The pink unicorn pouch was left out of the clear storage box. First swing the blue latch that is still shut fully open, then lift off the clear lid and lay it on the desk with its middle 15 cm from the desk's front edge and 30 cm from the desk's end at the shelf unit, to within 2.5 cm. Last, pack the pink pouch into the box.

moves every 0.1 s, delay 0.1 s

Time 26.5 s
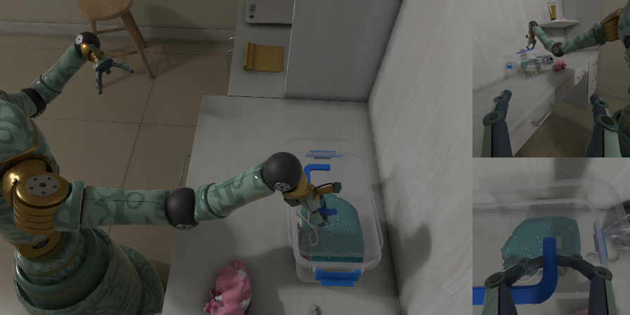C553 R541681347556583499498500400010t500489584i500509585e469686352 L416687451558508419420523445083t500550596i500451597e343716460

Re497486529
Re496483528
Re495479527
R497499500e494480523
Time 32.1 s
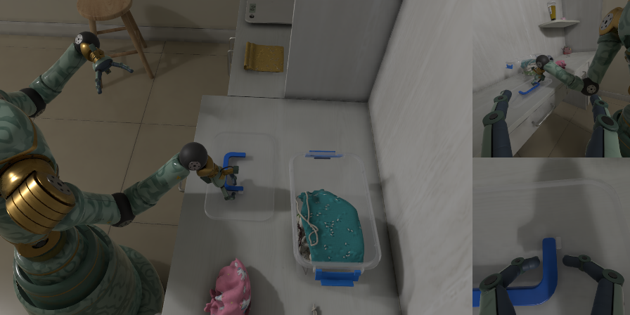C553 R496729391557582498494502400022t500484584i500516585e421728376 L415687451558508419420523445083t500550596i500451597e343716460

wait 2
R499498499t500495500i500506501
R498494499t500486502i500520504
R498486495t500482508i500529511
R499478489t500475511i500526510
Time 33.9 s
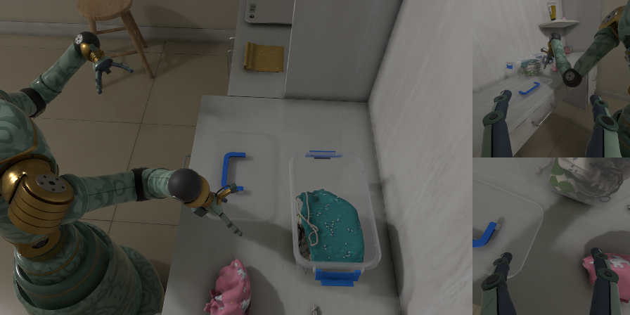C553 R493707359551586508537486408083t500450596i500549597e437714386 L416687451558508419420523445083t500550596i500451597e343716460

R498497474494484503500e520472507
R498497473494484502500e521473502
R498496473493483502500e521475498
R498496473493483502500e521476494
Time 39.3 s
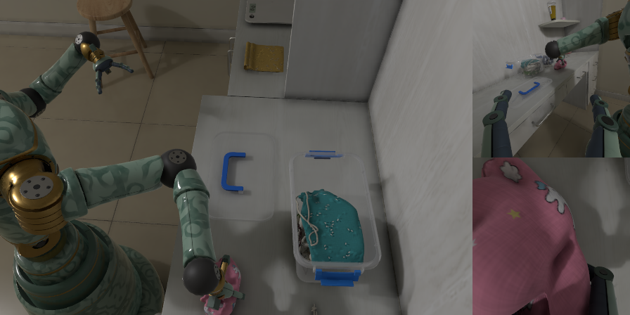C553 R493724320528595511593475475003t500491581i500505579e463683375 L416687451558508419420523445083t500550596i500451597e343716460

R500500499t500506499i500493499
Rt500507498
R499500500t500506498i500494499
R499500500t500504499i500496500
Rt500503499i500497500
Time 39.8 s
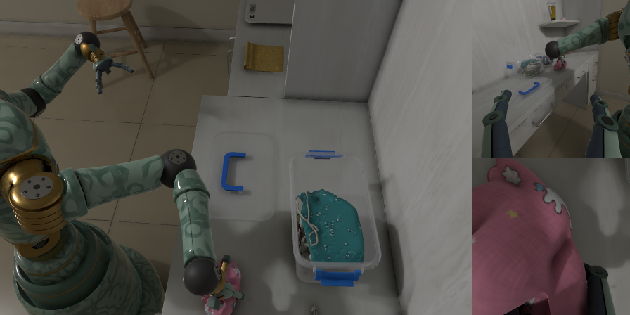C553 R493724320528595511593475475000t500494583i500504582e463683375 L416687451558508419420523445083t500550596i500451597e343716460

Ri500498500
R499500499t500502499i500499500
hold
Rt500501500i500500501
hold
R500500500i500500501
R500501500
hold
R499500499
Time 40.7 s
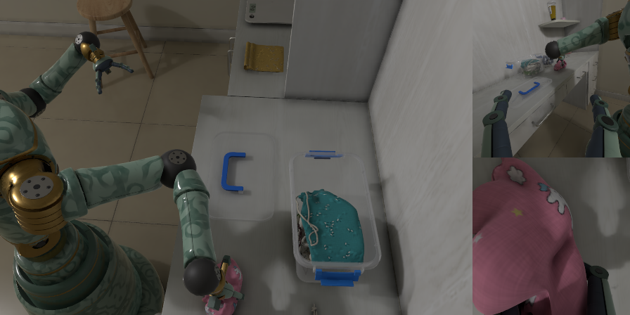C553 R493725320528595511593475475001t500493584i500505584e463683375 L416687451558508419420523445083t500550596i500451597e343716460

R499499499
R499496499501501500500
R499492500
R499485500502503499500
R500479501503504499500
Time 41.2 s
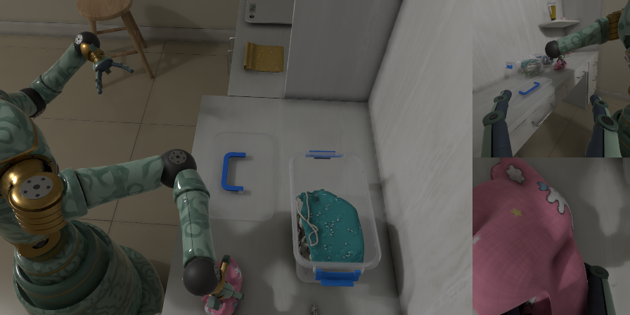C553 R493723320528595511593475474001t500493585i500506584e463682375 L416687451558508419420523445083t500550596i500451597e343716460

R503473505504506500500
R507468510505509500500
R512464518507511499500
R516462524509513499500
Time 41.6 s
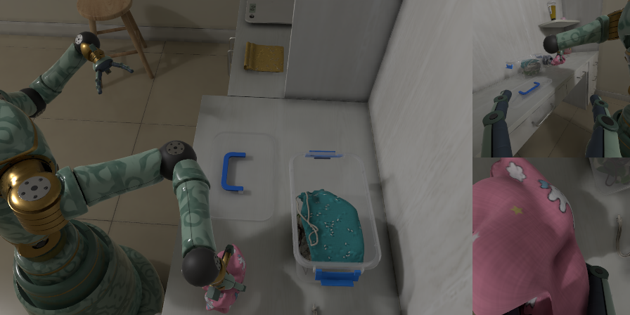C553 R495712322530594514590476463001t500493585i500506584e464675376 L416687451558508419420523445083t500550596i500451597e343716460

R518460527509515499500
R519459529510516499500
R519459530510516499500
R519461530510516500500
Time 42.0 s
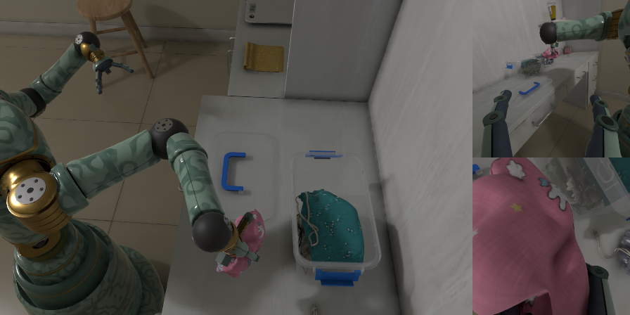C553 R503695334535592519579482442001t500493585i500506584e460663382 L416687451558508419420523445083t500550596i500451597e343716460

R521468530510516500500
R524475530510516499500
R527485530510516499500e493491506
R529494531510516499500
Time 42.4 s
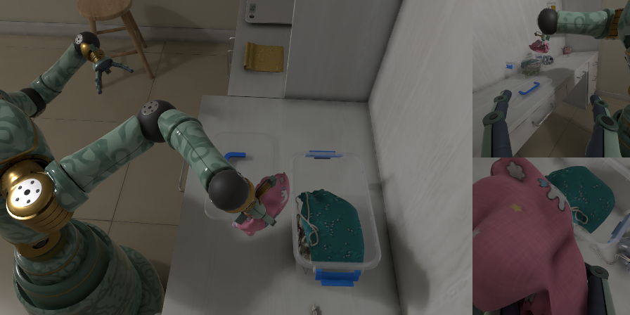C553 R513680348541588523563492422001t500493585i500506584e456655386 L416687451558508419420523445083t500550596i500451597e343716460

R530499532510516499500
R530501532510516499500
R530501532510516499500
R530501531510516499500
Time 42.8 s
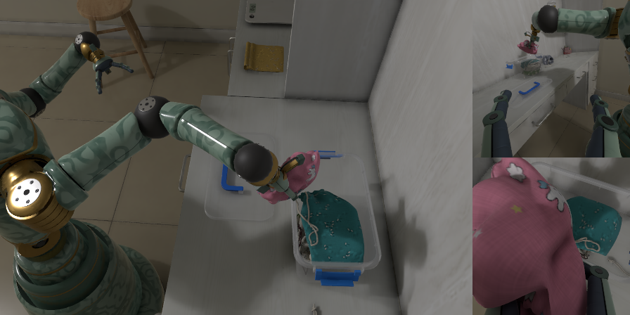C553 R526679363548584526542504409001t500493585i500506584e455655387 L416687451558508419420523445083t500550596i500451597e343716460

R528500529510515499500
R525500525509514499500
R518501518506510499500
R510500512504506499500
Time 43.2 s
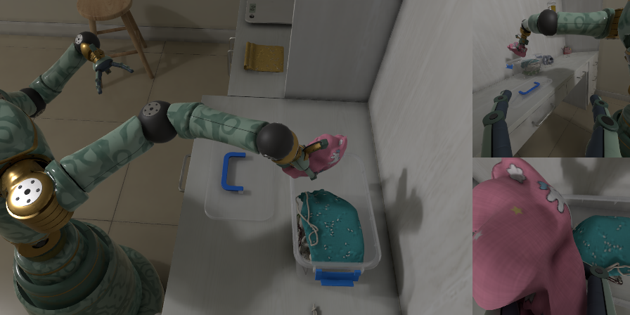C553 R539680376555580526521517404001t500493585i500506584e457657385 L416687451558508419420523445083t500550596i500451597e343716460

R504499505
R500499500501501500500
hold
R499499499
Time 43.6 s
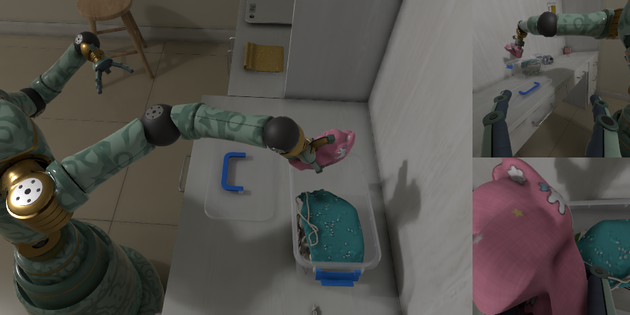C553 R542680379556578526516520403001t500493585i500506584e458658385 L416687451558508419420523445083t500550596i500451597e343716460

hold
hold
R502504498499500500500
R506509498
R509516497
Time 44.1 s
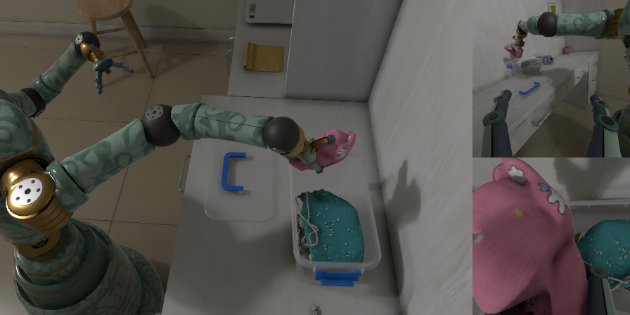C553 R543681379556579525516520403001t500493585i500506584e458658384 L416687451558508419420523445083t500550596i500451597e343716460

R510523497
R507529498
R502532499e503516499
R500531499e501514500
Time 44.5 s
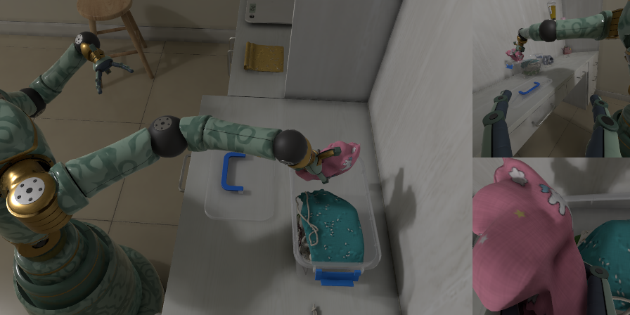C553 R547690378556579525516519403001t500493585i500506584e461663381 L416687451558508419420523445083t500550596i500451597e343716460

R499529499
R498525499
R498520500
R499514499
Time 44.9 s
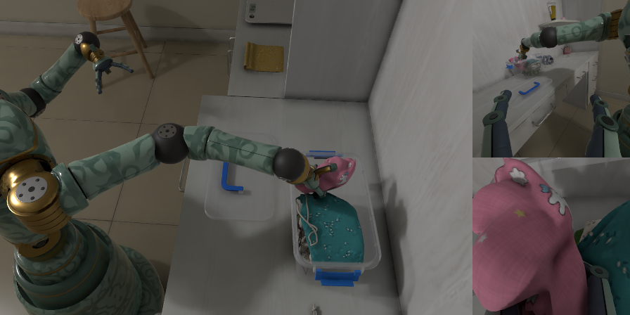C553 R547704378556579525516519403001t500493585i500506584e461669382 L416687451558508419420523445083t500550596i500451597e343716460

R499509499
hold
hold
hold
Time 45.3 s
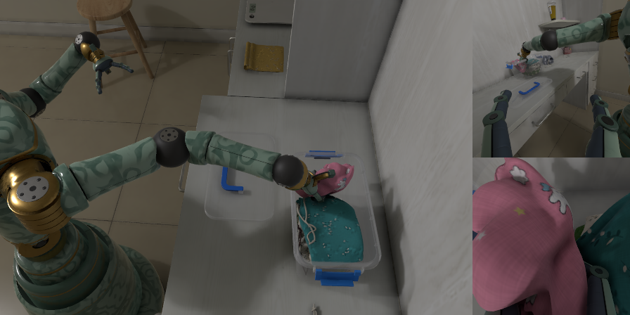C553 R547708378556579525516519403001t500493585i500506584e461672381 L416687451558508419420523445083t500550596i500451597e343716460

R499500499
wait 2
Rt500500499i500500501
Rt500494502i500507503
Rt500481506i500519506
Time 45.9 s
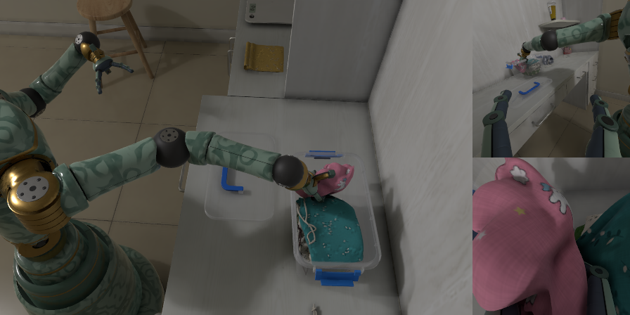C553 R547708378556579525516519403002t500493585i500506584e461672381 L416687451558508419420523445083t500550596i500451597e343716460

Rt500474506i500527506
Rt500477503i500525503
Rt500488500
Ri500511499
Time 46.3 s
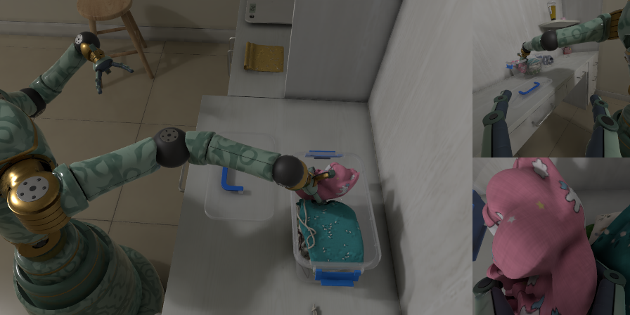C553 R547708378556579525516519403049t500469591i500528591e461672381 L416687451558508419420523445083t500550596i500451597e343716460

Ri500507499
Ri500505499
Rt500502502i500495500
Rt500507502i500486500
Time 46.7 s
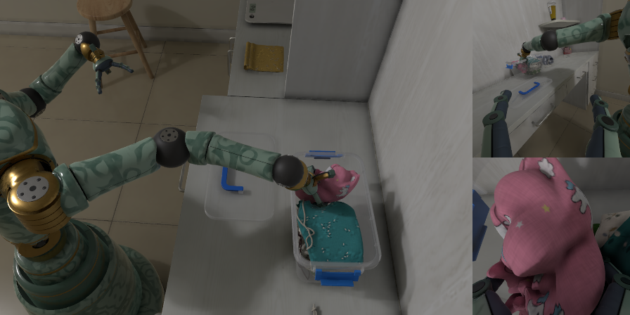C553 R547708378556579525516519403062t500464590i500538591e461672381 L416687451558508419420523445083t500550596i500451597e343716460

Rt500500499i500498500
Ri500503500
R498499499i500508500
Rt500498500i500506500
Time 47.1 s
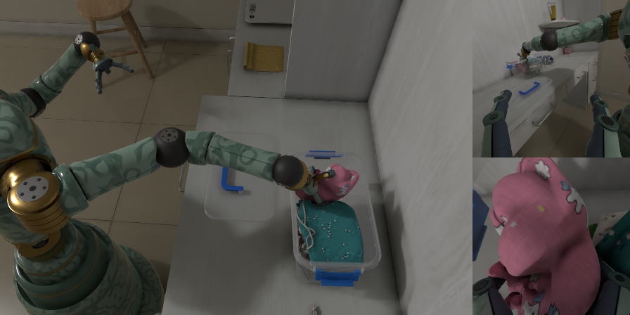C553 R547708378556579525516519403054t500466591i500531591e461672381 L416687451558508419420523445083t500550596i500451597e343716460

Ri500505499
hold
hold
Ri500502500
R498497498t500495505i500507505
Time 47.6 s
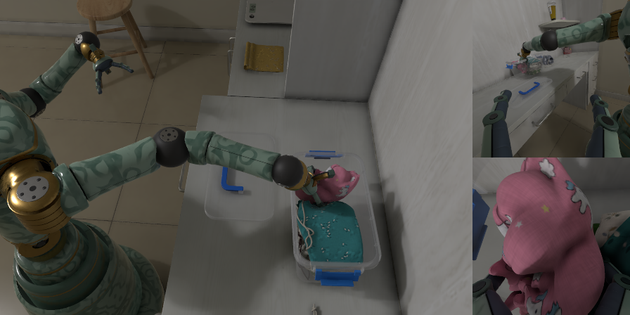C553 R547708378556579525516519403062t500464591i500537590e461672382 L416687451558508419420523445083t500550596i500451597e343716460

R496493498i500508506
R494486497
R492479496i500502503
R489474495
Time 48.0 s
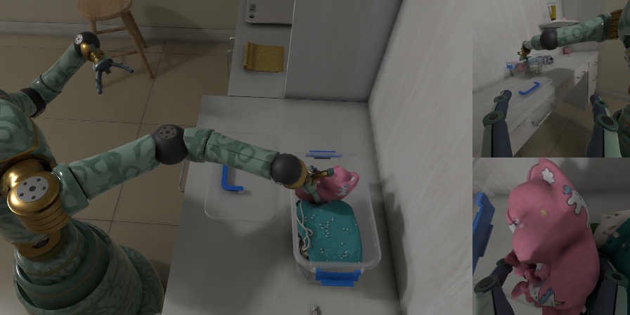C553 R546705378556579525516519403074t500459595i500544596e460670383 L416687451558508419420523445083t500550596i500451597e343716460

R487470494i500499501
R485467493
R481464491i500498499e492478508
R477462489i500498499
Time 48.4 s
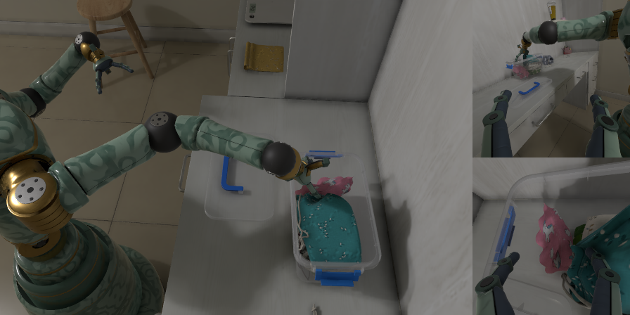C553 R541693376556579525516519403073t500459596i500543598e457664387 L416687451558508419420523445083t500550596i500451597e343716460

R474461488i500498498
R477467490
R484477493
R491487495
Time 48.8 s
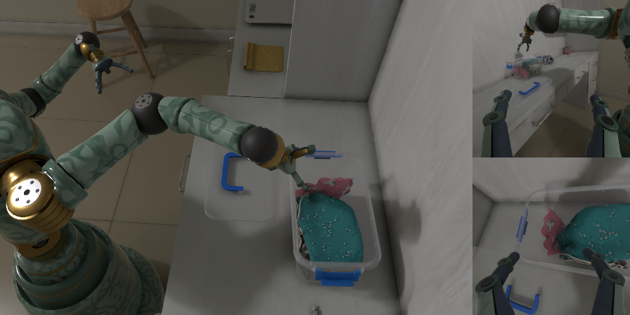C553 R531677371557579525516519403070t500459596i500540596e452654390 L416687451558508419420523445083t500550596i500451597e343716460

R496494497
hold
hold
hold
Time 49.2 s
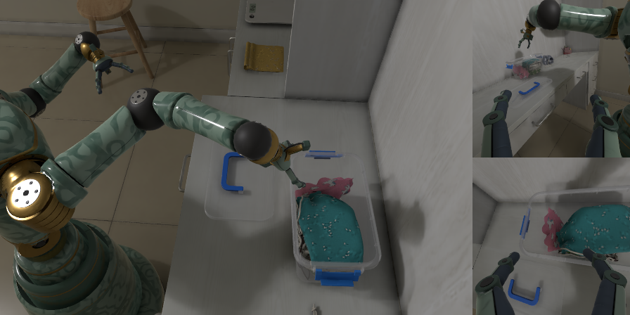C553 R528674370556579525516519403070t500459596i500540596e451653391 L416687451558508419420523445083t500550596i500451597e343716460

hold
R500500499
hold
hold
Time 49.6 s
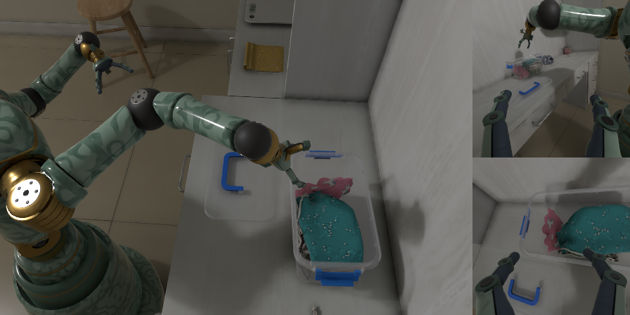C553 R529674370556579525516519403070t500459596i500540596e451653391 L416687451558508419420523445083t500550596i500451597e343716460

hold
hold
hold
hold
